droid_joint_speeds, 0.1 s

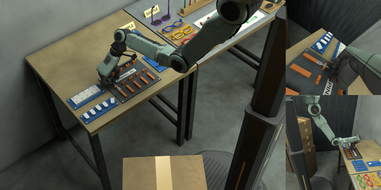R joints 2 24 66 32 -81 -77, 634 93 15, -2 -7 -100, 31 95 -7, 0, tips 22 47 128, 25 64 130, 8 53 78, -13 51 69. Torso joints 741. Base. Camera -288 944 1324, 43 -50 -75, -80 -60 -5

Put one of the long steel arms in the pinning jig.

[0.00, 0.00, 0.01, 0.00, 0.00, 0.00, 1.00, -0.001, -0.019, 0.000, 0.000, 0.010, 0.004, 0.000, -0.010, 0.011, 0.000, -0.015, 0.006, -0.001, 0.000, 0.000, 0.00]
